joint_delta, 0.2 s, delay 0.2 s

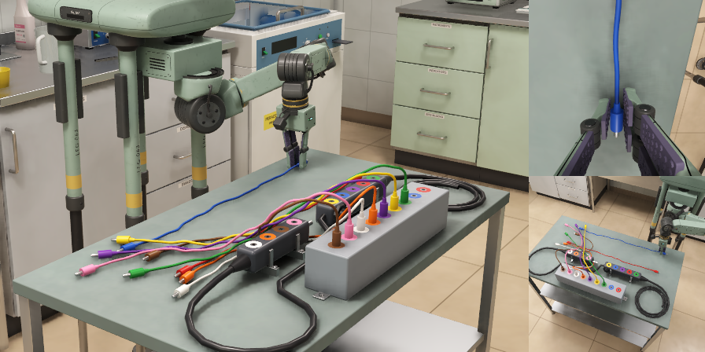R joints -65 106 67 131 65 102 19, 547 -3 871, 0 12 -99, -100 -1 0, 14. Torso joints 530. Base. Camera 1705 -1760 1576, -55 77 -33, 81 59 1

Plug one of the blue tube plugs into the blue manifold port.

R490525426443460498462486 B500500500
